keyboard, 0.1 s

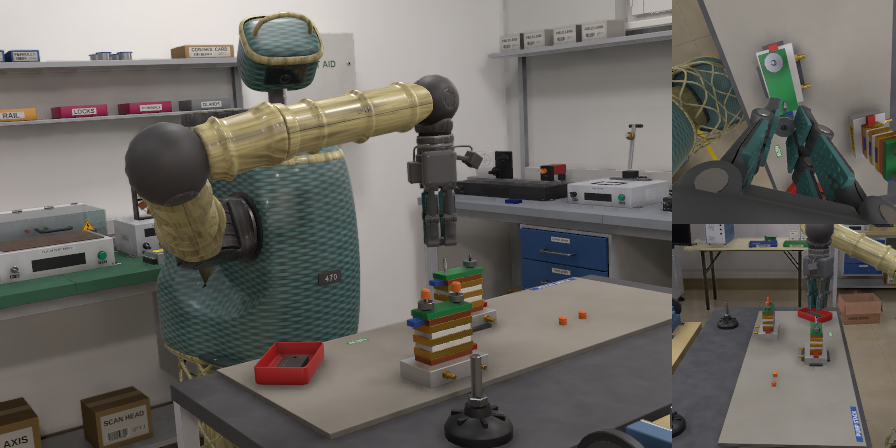R 166 230 1338, 0 100 0, 4 0 -100, 18. Camera 410, -1 15 99, 100 6 0

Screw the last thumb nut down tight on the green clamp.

> a1 f1 x18
